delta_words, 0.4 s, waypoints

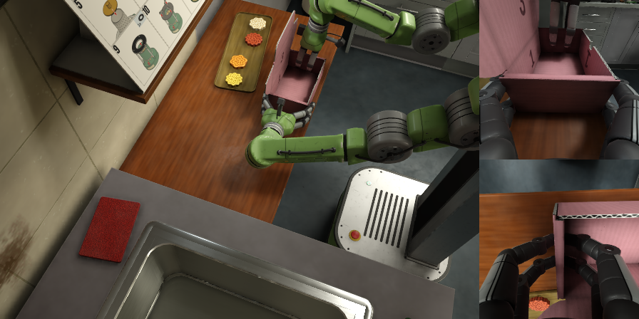R 213 977 969, -9 100 4, -37 0 -93, 4, tips 18 -9 142, 18 11 142, -18 10 142, -18 -9 142. L 148 982 804, 35 31 89, 93 0 -37, 121, tips 18 70 146, 18 -67 146, -18 -67 147, -18 67 147. Base. Camera 1831, 0 85 53, 100 0 0

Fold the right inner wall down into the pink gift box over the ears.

R right 1 down 8 tipaway 0 open 1t500499500i500501501m500501501r500499501 L away 1 tipaway 0 close 15t500497502i500507502m500502500r500499500 B500500500
